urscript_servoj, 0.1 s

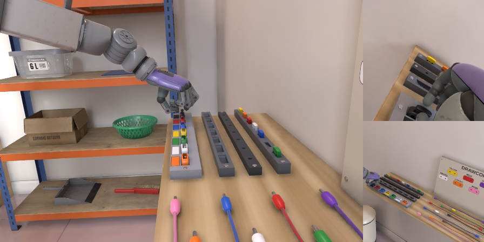R joints -47 71 121 -40 -37 66, 575 469 24, 13 12 -98, 98 13 15, 0, tips 18 35 103, 19 62 104, 6 35 85, -8 32 78, -18 32 69. Torso joints 697. Base. Camera 740 -242 212, -22 94 -28, 98 21 -5
servoj([-0.8134, 1.2455, 0.121, -0.6902, -0.6492, 1.1447])
rq_move(255)
set_thumb([0.018, 0.035, 0.103])
set_index([0.019, 0.062, 0.104])
set_middle([0.006, 0.035, 0.085])
set_ring([-0.008, 0.032, 0.078])
set_little([-0.018, 0.032, 0.069])
set_torso([0.697])
set_base([0.000, 0.000, 0.0000])

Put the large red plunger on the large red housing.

servoj([-0.8048, 1.2677, 0.119, -0.6629, -0.6653, 1.1070])
set_middle([0.006, 0.036, 0.086])
set_ring([-0.008, 0.031, 0.077])
set_little([-0.017, 0.032, 0.070])
set_base([0.000, 0.000, 0.0001])
